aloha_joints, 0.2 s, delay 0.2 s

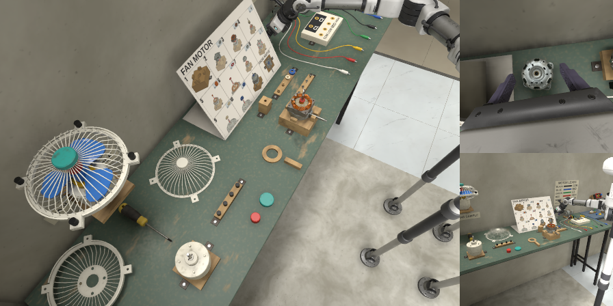R joints 51 83 -93 69 -104 49 15, 976 -165 63, 60 7 -80, 11 -99 0, 90. Torso joints 639. Base. Camera 489 775 913, 31 -39 -87, -84 -53 -6
[0.894, 1.453, -1.618, 1.198, -1.822, 0.855, 0.264, 0.82, 0.639, 0.000, 0.000, 0.000]

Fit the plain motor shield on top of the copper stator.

[0.841, 1.407, -1.631, 1.104, -1.827, 0.810, 0.227, 0.82, 0.639, 0.000, 0.000, 0.000]
